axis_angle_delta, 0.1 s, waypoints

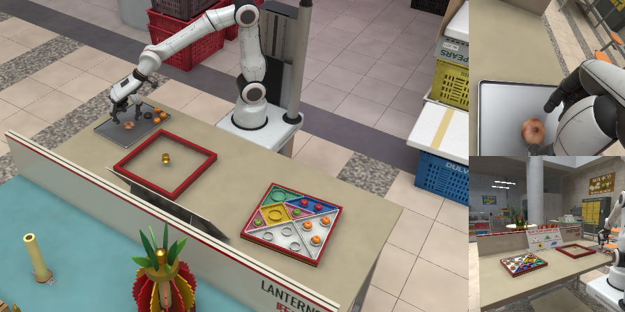R 478 -352 54, 0 0 -100, 79 -61 0, 37, tips 21 26 177, 22 107 178, 9 62 105, -14 57 94, -31 55 84. Base. Camera 1650 963 1348, -63 -41 -66, -56 83 2

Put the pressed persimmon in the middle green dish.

position: 0.1 0.4 -1.9; rotation: -1.00 -0.01 0.02 0.1; gripper: 2.8; thumb: 0.0 0.6 0.0; index: 0.0 -0.8 0.0; middle: 0.0 0.0 0.0; ring: 0.0 0.0 0.0; little: 0.1 0.0 -0.1
base: 0.0 -0.1 0.0
